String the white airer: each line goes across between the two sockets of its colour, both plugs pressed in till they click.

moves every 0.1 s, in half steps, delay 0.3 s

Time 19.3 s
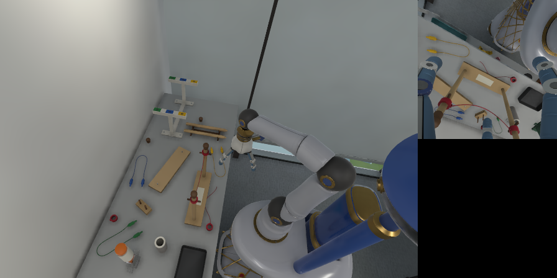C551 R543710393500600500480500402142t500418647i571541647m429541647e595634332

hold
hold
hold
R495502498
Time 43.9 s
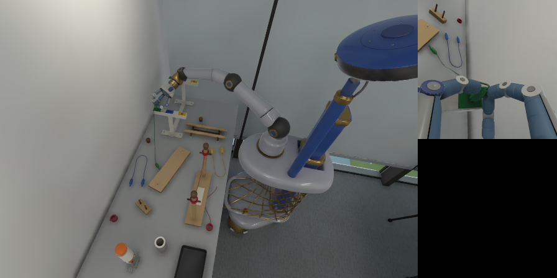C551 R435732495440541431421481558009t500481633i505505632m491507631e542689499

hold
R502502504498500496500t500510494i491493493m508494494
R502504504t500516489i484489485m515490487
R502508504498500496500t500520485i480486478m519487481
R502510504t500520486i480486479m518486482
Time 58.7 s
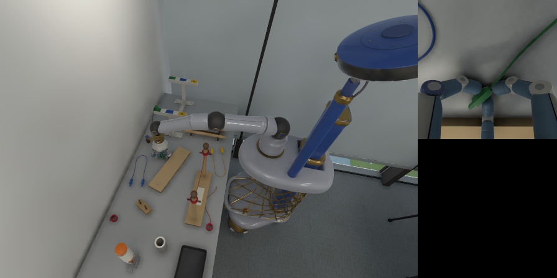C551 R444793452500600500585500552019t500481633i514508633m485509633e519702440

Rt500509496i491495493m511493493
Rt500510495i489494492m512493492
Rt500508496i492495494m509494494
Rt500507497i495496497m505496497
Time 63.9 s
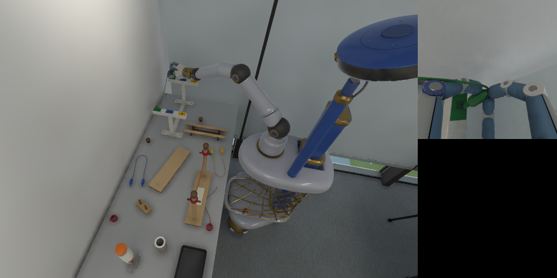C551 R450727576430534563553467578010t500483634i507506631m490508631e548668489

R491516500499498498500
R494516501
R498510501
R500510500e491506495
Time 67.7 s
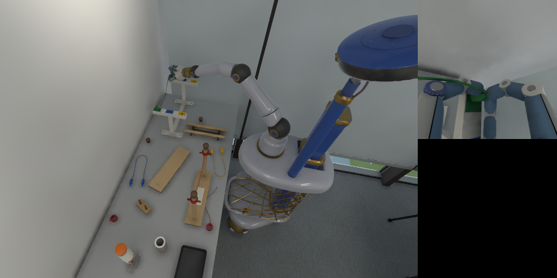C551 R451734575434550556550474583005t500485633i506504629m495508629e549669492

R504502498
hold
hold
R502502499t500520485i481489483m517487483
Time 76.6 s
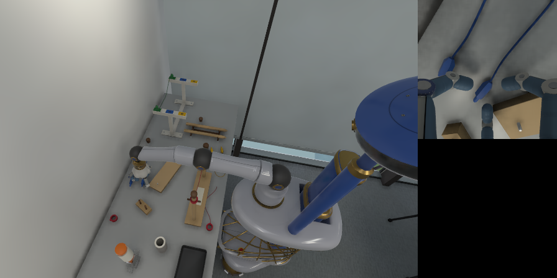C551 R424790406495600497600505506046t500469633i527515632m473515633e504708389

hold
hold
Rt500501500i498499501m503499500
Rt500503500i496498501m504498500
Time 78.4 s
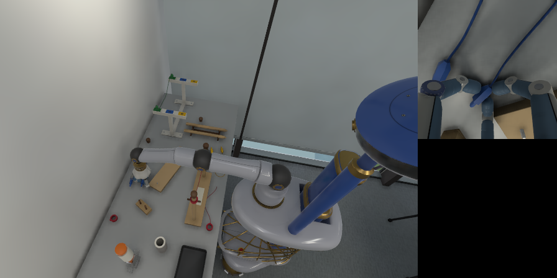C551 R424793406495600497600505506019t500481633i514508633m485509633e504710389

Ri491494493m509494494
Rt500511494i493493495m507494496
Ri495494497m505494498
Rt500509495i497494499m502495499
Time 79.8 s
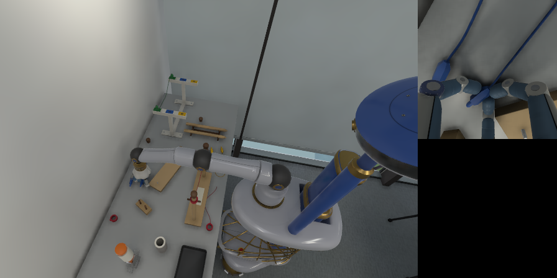C551 R424793406495600497600505506011t500481633i509507630m491507630e504710390

R500420491509490505500i497497498
R500408487512486505500
R500402482515482508500i498497499
R499400480518478509500
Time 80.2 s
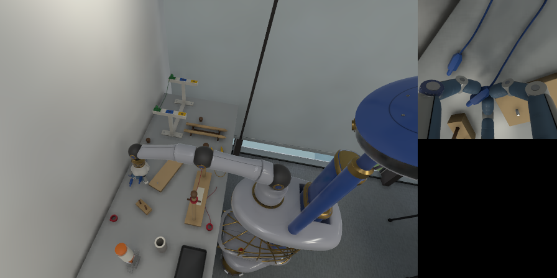C551 R424781406494600500599506509012t500481633i509507630m491507631e505702388

R497398479520476510500m502497499
R497402479521476512500
R497400479520474513500
R496400482520474513500
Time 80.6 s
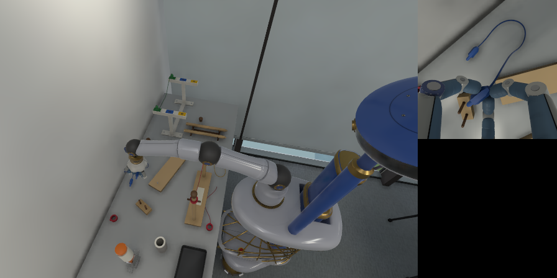C551 R424759402486598510596511524012t500481634i509507631m491507631e510684381

R496402482520474513500
R495402480520472514500e541448484
R495402480520472514500e542452486
R495402480521474516500e541454484
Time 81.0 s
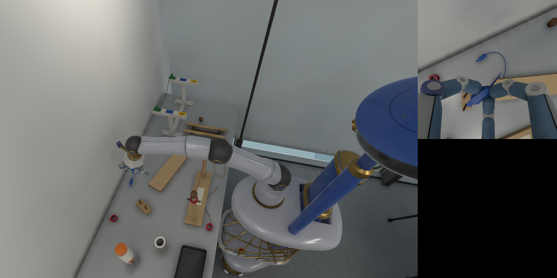C551 R422737398473594521588515545012t500481634i509507631m491507631e518670374

R497402479523474515500
R498400479524472517500
R497402479525472519500
R497402479528472520500
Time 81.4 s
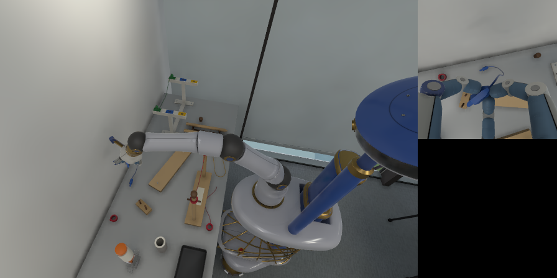C551 R420715394458586529575515565012t500481634i509507631m491507631e527659370

R497404481528472520500
R497408481527474518500
R502420481523476515500
R505434482520480514500
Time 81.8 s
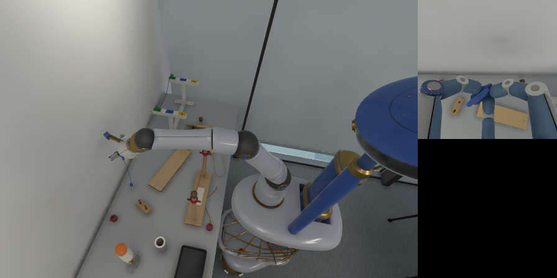C551 R419693390440573533557510582012t500481634i509507631m491507631e537650367

R508452485514488511500
R509470487507494505500
R504486494504496503500
Rt500505497i497497498m502497498
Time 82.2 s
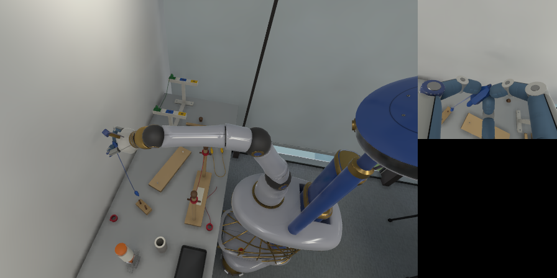C551 R420676386427559533542501591012t500481634i509507631m491507631e546645366

hold
hold
hold
hold
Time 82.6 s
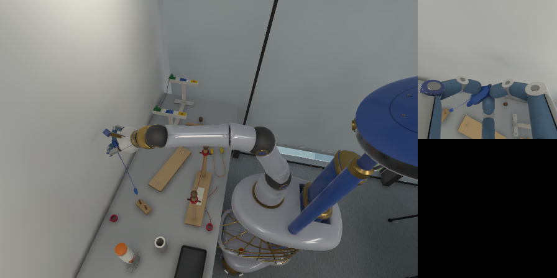C551 R420673384425557533540499592012t500481634i509507631m491507631e549643365

hold
hold
B500493500
B500482500
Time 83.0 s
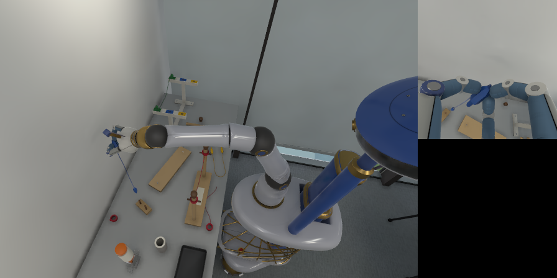C551 R420673384425557533540499592012t500481634i509507631m491507631e549643365

B500471499
B499463499
B499455499
R503500501 B499449499
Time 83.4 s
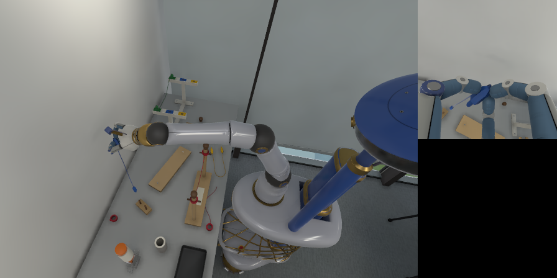C551 R421674389425557533540499592012t500481634i509507631m491507631e549643369

B499446499
B499446499
B499448499
B500451499
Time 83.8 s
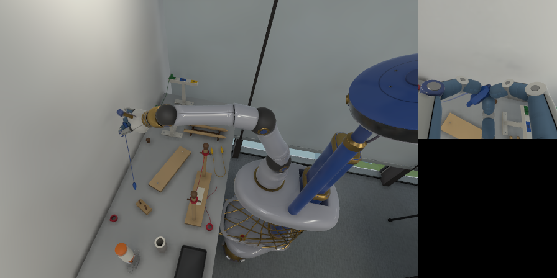C551 R426674410425557533540499592012t500481634i509507631m491507631e554643388

B500457499
Ri497496497 B499465499
B499475500
B500486500
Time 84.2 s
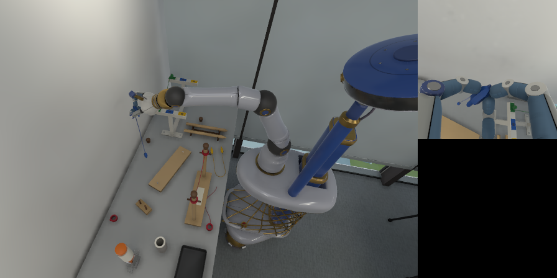C551 R431674433425557533540500591012t500481634i509507631m491507631e559643410

hold
hold
hold
R501498502
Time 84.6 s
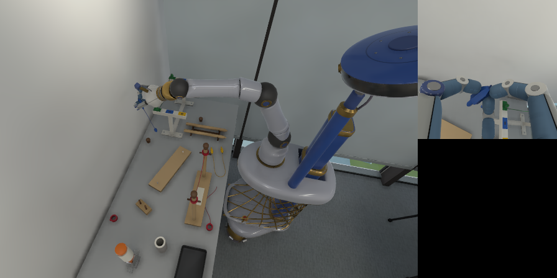C551 R433674442425557533540500591011t500481634i509507630m491507631e561643422

hold
hold
hold
hold
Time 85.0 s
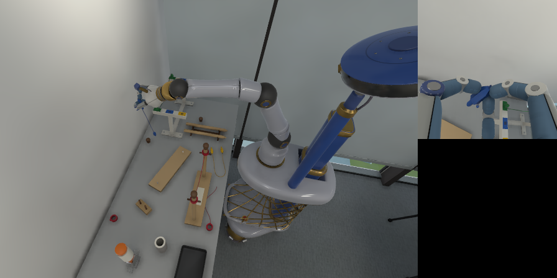C551 R433674442425557534541499591011t500481634i509507630m491507631e561643422

hold
hold
hold
hold
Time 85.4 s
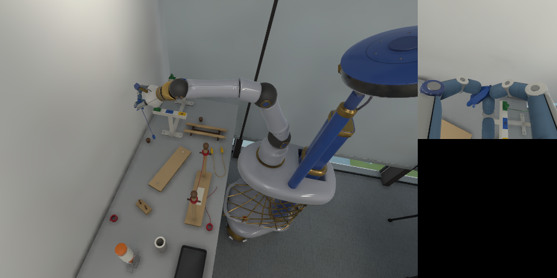C551 R433674442425557534541499591011t500481634i509507630m491507631e561643422

hold
hold
hold
hold
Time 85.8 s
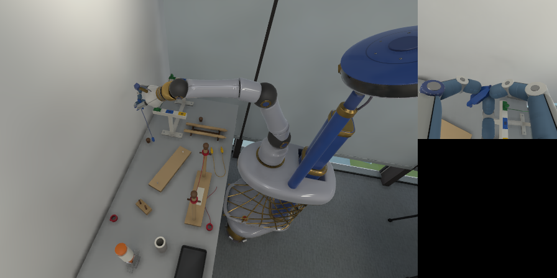C551 R433674442425557534541499591011t500481634i509507630m491507631e561643422

hold
Ri498496498
hold
hold
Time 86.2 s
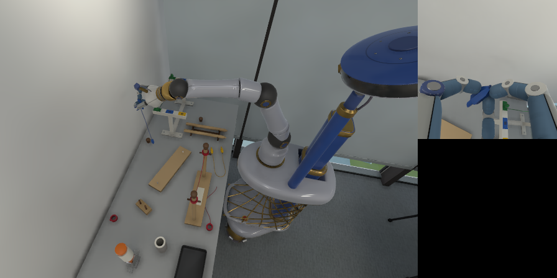C551 R433674442425557534541499591011t500481634i509507630m491507631e561643422

hold
hold
hold
hold
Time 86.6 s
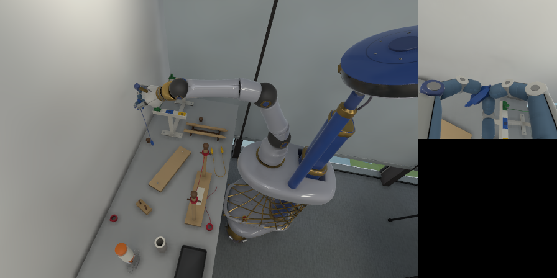C551 R433674442425557534541499591011t500481634i509507630m491507631e561643422

hold
hold
hold
hold
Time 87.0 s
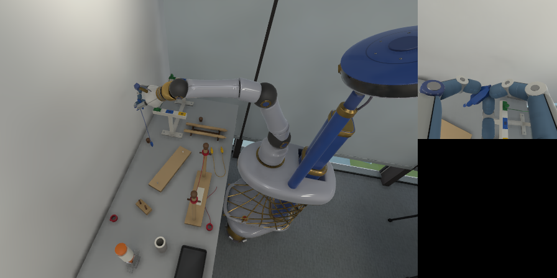C551 R433674442425557534541499591011t500481634i509507630m491507631e561643422

hold
hold
hold
hold
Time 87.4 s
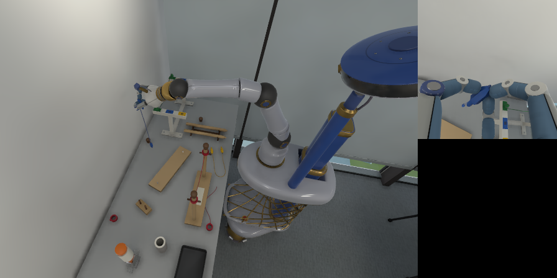C551 R433674442425557534541499591011t500481634i509507630m491507631e561643422

hold
hold
hold
hold
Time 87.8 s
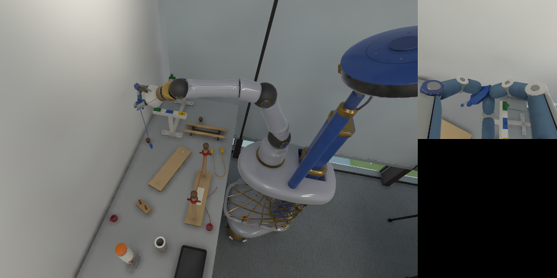C551 R433674442425557534541499591011t500481634i509507630m491507631e561643422

hold
hold
hold
hold
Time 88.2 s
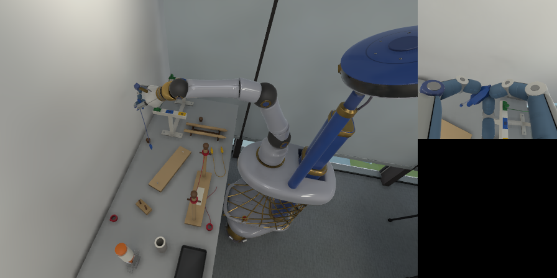C551 R433674442425557534540499591011t500481634i509507630m491507631e561643422

Rm501496498
hold
hold
hold
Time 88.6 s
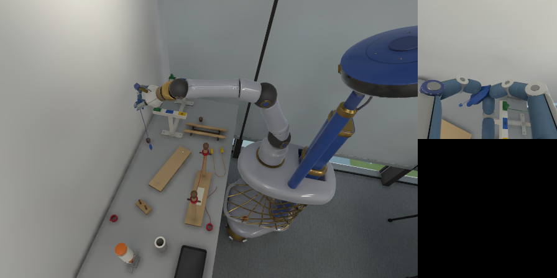C551 R433674442425557534541499591011t500481634i509507630m491507631e561643422

hold
hold
hold
hold
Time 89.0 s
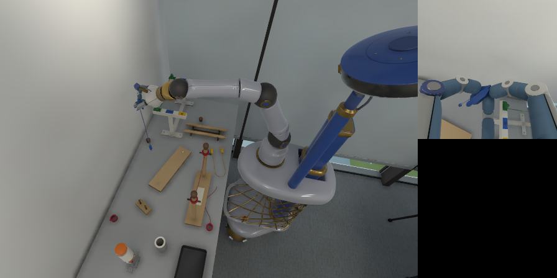C551 R433674442425557534541499591011t500481634i509507630m491507631e561643422

hold
hold
hold
hold
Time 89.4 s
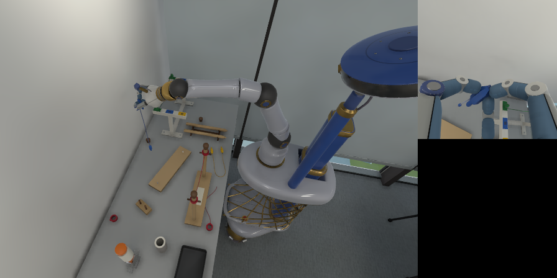C551 R433674442425557534541499591011t500481634i509507630m491507631e561643422

hold
R507506496502496499500
R513518494504488498500
R511536490508478498500
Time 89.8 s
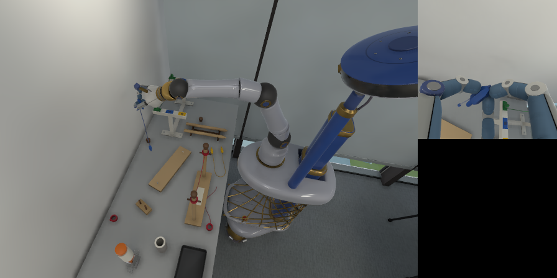C551 R433674442425557534541499591011t500481634i509507630m491507631e561643422

R505556487513470498500
R498576483515462499500
R496590487518460500500t500507496i497496498m502496498
R499588498518466500500i497495497m503496497
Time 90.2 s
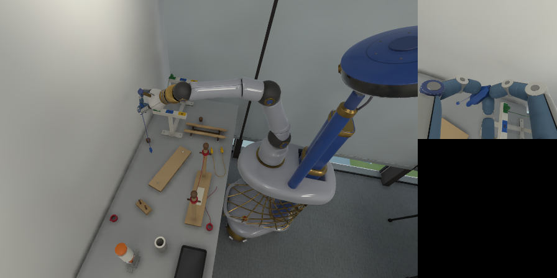C551 R435679440422557527529495595012t500481634i509507630m491507631e564641423

R501580511513472500500t500508496i496495497m503495497
R510572533508482503500
R517566558504490505500t500507496i497496498m502496498
R524554571501498506500i498496498
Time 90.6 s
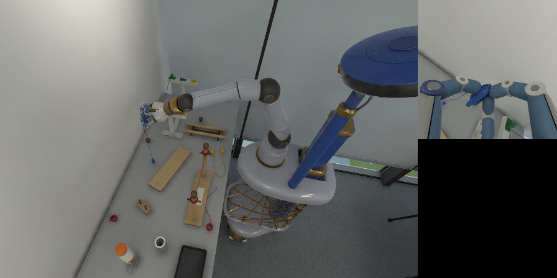C551 R434698438417554513503482598011t500481634i509506630m491507630e565641426

R527546583497504508500t500506497i499497499m501497499
R529542586497506508500
R530538588498508510500
R532534589499508512500t500506496
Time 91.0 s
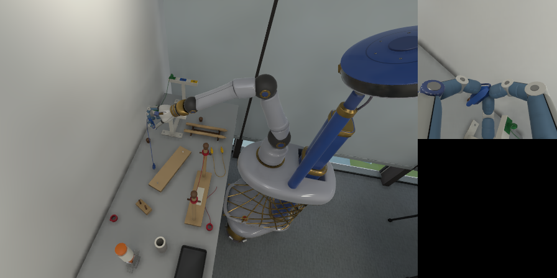C551 R438711451414550510499479598011t500481634i509506630m491507631e563642433

R532534589501506511500e486508522
R530534590503506512500e480514523
R526532585505506511500
R523530580506504508500
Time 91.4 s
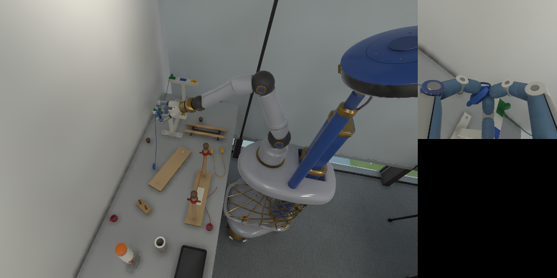C551 R445720471411543514505480598012t500481634i509506631m491507631e562642440

R517524567505502506500
R509516551503502505500
R505510533
R502506517
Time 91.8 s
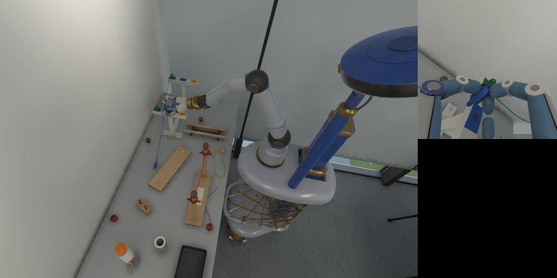C551 R451726489409536518510477597012t500481634i509506631m491507631e558646446

hold
R500498500
hold
hold
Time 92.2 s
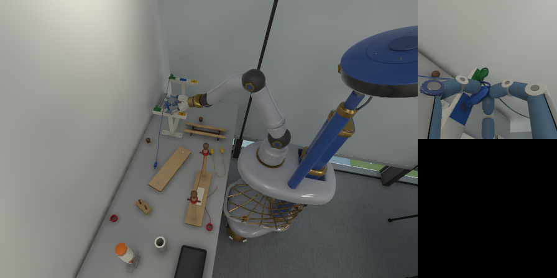C551 R452728495408534519511476597012t500481634i509506631m491507631e556648451

hold
hold
hold
hold
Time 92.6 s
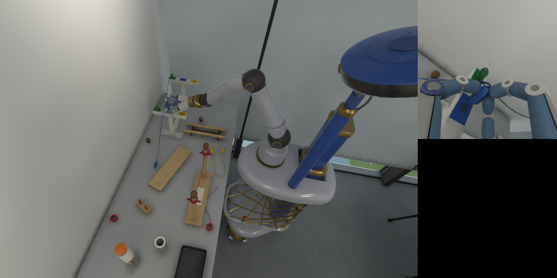C551 R452728495408534519511476597012t500481634i509506631m491507631e556648451

hold
hold
hold
hold
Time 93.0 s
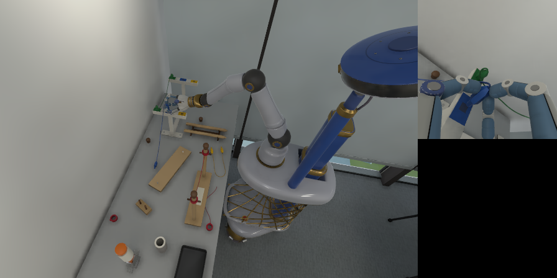C551 R452728495408534519511476597012t500481634i509506631m491507631e556648451

hold
hold
hold
hold
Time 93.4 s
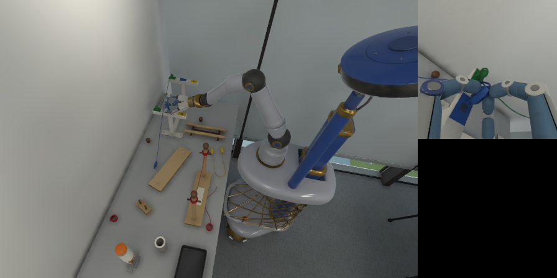C551 R452728495408534519511476597012t500481634i509506631m491507631e556648451

hold
hold
hold
hold
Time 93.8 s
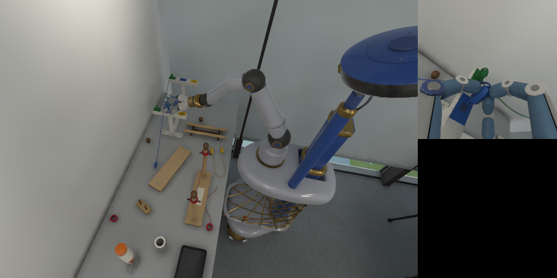C551 R452728495408534519511476597012t500481634i509506631m491507631e556648451

hold
R501508502
R501516502498500501500
R501516502
R503512501
R503510501
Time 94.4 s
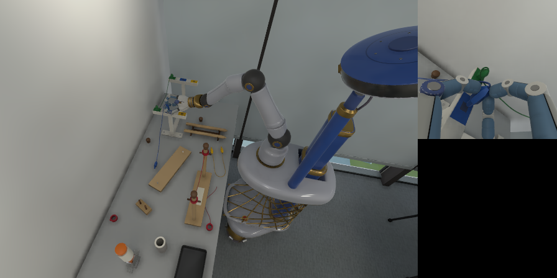C551 R452729495408534519511476597012t500481634i509506631m491507631e555648451

R500510500
R502506499
R504502500
R509502500t500507496i496496497m501496499
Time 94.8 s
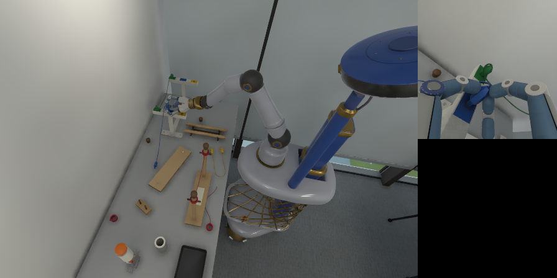C551 R452732495408534519511477597012t500481634i509506631m491507631e554650452

R513500498t500508495m502495498
R513502498i495495497
R508502498i496495497
R504502500498500492500i497496498
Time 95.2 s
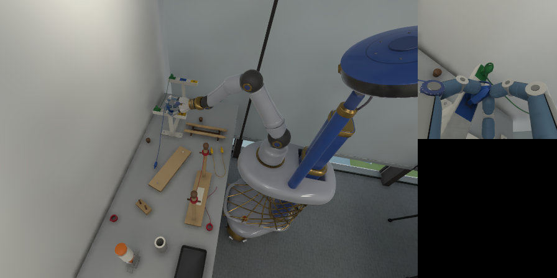C551 R453732495408534519511477597011t500481634i509507630m491507631e554650452

R503502501497500486500m503495497
hold
hold
R500500500499500498500
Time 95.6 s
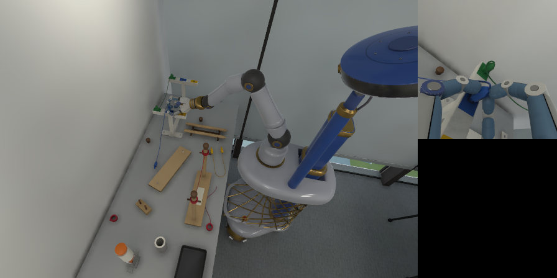C551 R454732495409537518510477597011t500481634i508506630m491507631e555649451

hold
hold
R502502499t500510494i496494497m505494495
R502504499498500501500t500515490i489490491m512490489
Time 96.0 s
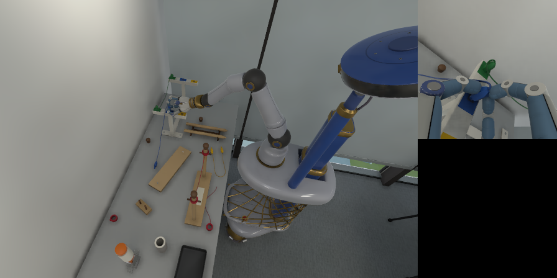C551 R454732495410540518510478597011t500481634i508506630m491507631e556648451

R503508501t500520485i483487484m518486481
R503512501497500499500t500520485
R502516499m514485483
R500516500
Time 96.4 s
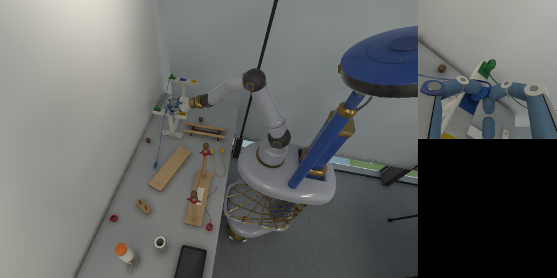C551 R454733495410540518510479597009t500482633i507506630m493507630e556648451

R501518502
R501522502
R501522502
R501522502t500519487i483488483m515487483
